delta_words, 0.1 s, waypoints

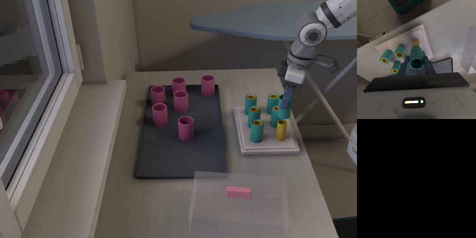R 281 662 1026, -17 98 6, -32 0 -95, 36. Camera 821, -2 57 82, 100 4 0

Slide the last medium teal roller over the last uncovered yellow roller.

R down 2 close 3
